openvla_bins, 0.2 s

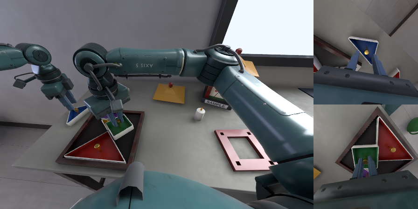R -138 59 370, 1 75 67, -64 51 -57, 14. L -380 -2 467, 1 74 67, -33 -63 70, 38. Base. Head -10 42. Camera 1185, 0 -74 -67

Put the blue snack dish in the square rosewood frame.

128 136 135 128 128 128 0 128 137 136 128 128 128 63 128 128 128 128 128
